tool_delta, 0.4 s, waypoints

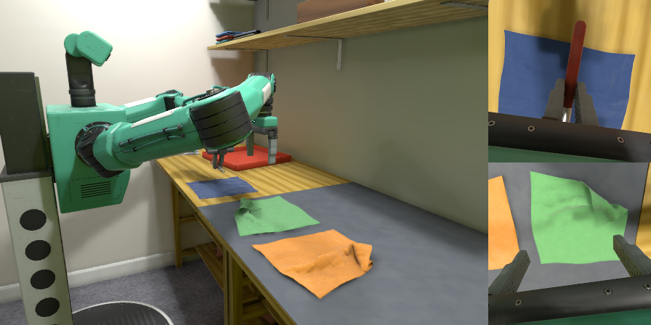R 48 233 1004, 0 100 0, -50 0 87, 110. L -112 357 1363, -13 94 32, 92 0 39, 14. Base. Camera 443, 0 25 97, 100 0 0

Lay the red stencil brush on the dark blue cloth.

R500500500500500500500 L474498516500500500486 B500500500
